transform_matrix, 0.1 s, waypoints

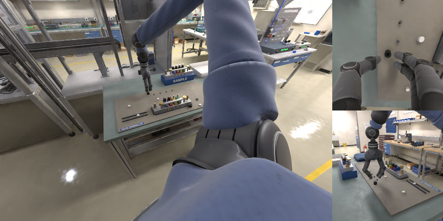R 754 -554 76, 0 0 -100, -89 45 0, 32, tips 0 -28 176, 15 26 178, -15 26 178. Base. Head -48 44. Camera 111 -69 586, 48 -53 -70, -74 -67 0
matrix: -0.447 -0.894 0.002 0.754 -0.894 0.447 -0.001 -0.554 0.000 -0.002 -1.000 0.076; gripper: 0.032; thumb: 0.000 -0.028 0.176; index: 0.015 0.026 0.178; middle: -0.015 0.026 0.178
base: 0.000 0.000 0.000
head: -0.839 0.766

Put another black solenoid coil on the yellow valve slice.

matrix: -0.448 -0.894 -0.004 0.754 -0.894 0.448 -0.001 -0.554 0.002 0.003 -1.000 0.056; gripper: 0.031
base: 0.000 0.000 -0.001
head: -0.826 0.766
